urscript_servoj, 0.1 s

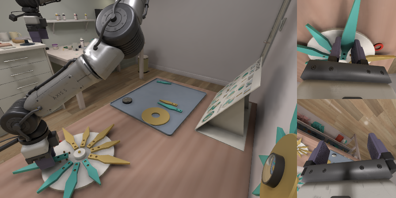R joints 72 22 -93 83 -105 78 -117, 553 -81 319, 0 0 -100, 0 -100 0, 94. L joints 18 39 -35 51 52 -58 9, 424 502 42, 0 0 -100, 22 -98 0, 27. Torso joints 702. Base. Camera 188 863 451, -21 -83 -52, -97 23 2
servoj([1.2579, 0.3901, -1.6297, 1.4452, -1.8409, 1.3624, -2.0487]) # right
rq_move(0) # right
servoj([0.3208, 0.6880, -0.6037, 0.8894, 0.9142, -1.0164, 0.1536]) # left
rq_move(180) # left
set_torso([0.702])
set_base([0.000, 0.000, 0.0000])

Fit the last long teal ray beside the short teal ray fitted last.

servoj([0.3253, 0.6801, -0.6051, 0.8718, 0.9148, -1.0091, 0.1427]) # left
rq_move(255) # left
set_base([0.000, 0.000, 0.0001])
